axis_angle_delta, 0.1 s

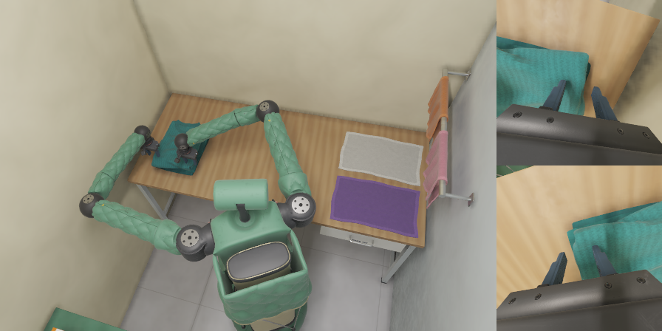R 713 201 908, 0 0 -100, 54 84 0, 49. L 837 403 924, 0 0 -100, 54 84 0, 49. Base. Camera -567 40 2698, 54 -7 -84, -28 -96 -10

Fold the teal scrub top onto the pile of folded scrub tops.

right position: 0.1 0.0 -1.2; rotation: 0.09 -0.99 0.13 0.1
left position: 0.0 0.0 -1.2
base: 0.0 0.0 0.0
